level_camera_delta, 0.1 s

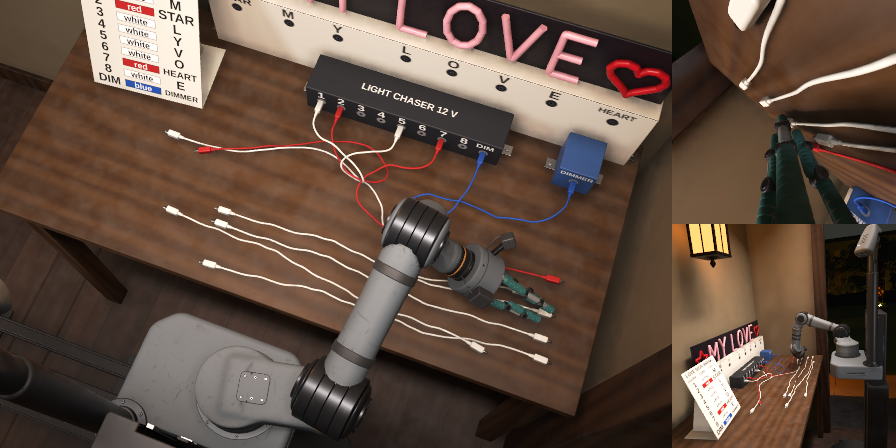R 389 1494 400, 82 50 -29, -47 86 17, 26. Base. Camera 1522, -1 93 36, 100 1 0

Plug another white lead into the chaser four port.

R501505499500500500500 B500500500
